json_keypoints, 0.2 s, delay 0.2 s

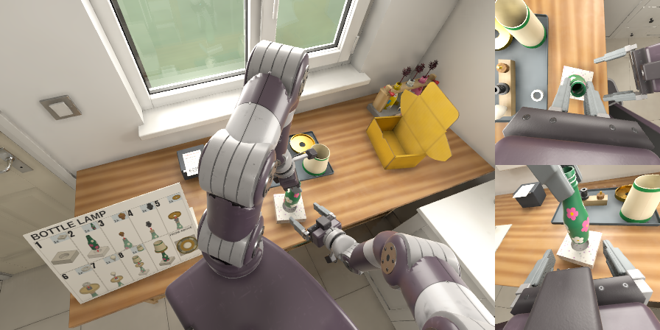R 349 177 109, 15 87 -47, 99 -17 0, 94. L 366 254 189, 36 -23 -90, -56 -83 -1, 28. Base. Head 50 56. Camera -12 56 897, 36 43 -83, 76 -64 0
{"right": {"points": [331.4, 72.8, 165.2, 293.1, 186.9, 108.9, 405.5, 167.6, 108.8]}, "left": {"points": [323.3, 282.2, 297.3, 353.0, 234.7, 188.5, 379.8, 274.3, 189.0]}, "base": [0.0, 0.0, 0.000], "head": [0.871, 0.976]}

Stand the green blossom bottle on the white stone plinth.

{"right": {"points": [331.4, 72.9, 165.1, 293.2, 186.9, 108.8, 405.5, 167.6, 108.7]}, "left": {"points": [321.6, 280.0, 296.7, 354.9, 237.9, 188.1, 374.4, 266.5, 188.5]}, "base": [-0.1, 0.0, 0.000]}
